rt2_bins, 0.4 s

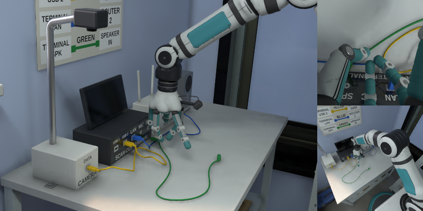R 675 84 898, 0 0 -100, 71 70 0, 12, tips 0 -13 146, 113 -37 129, 8 12 147, -9 12 147, -112 -37 129. Camera 127 1145 1376, 45 -84 -30, -87 -49 5

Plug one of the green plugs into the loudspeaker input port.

0 133 129 108 128 128 127 255 128 134 128 128 128 128 125 124 128 132 123 129 128 128 128
